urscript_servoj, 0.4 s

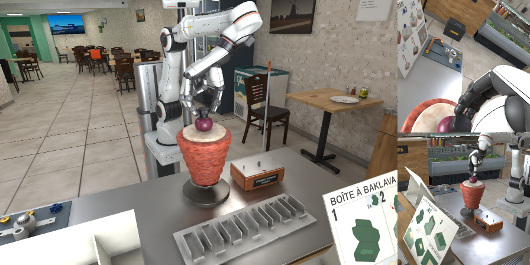R joints -9 10 77 -88 141 61, 539 -50 333, 2 -1 -100, -38 -92 0, 33, tips 21 37 176, 34 91 178, 9 92 179, -14 60 80, -31 60 72. Torso joints 468. Camera 1181 -393 571, -82 41 -40, 46 89 -4
servoj([-0.1641, 0.1808, 1.3524, -1.5389, 2.4592, 1.0713])
rq_move(194)
set_thumb([0.021, 0.037, 0.176])
set_index([0.034, 0.091, 0.178])
set_middle([0.009, 0.092, 0.179])
set_ring([-0.014, 0.060, 0.080])
set_little([-0.031, 0.060, 0.072])
set_torso([0.468])

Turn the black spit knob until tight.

servoj([-0.1629, 0.1839, 1.3459, -1.5408, 2.4677, 1.0524])
rq_move(186)
set_thumb([0.021, 0.035, 0.176])
set_index([0.034, 0.093, 0.178])
set_middle([0.009, 0.095, 0.179])
set_ring([-0.014, 0.060, 0.079])
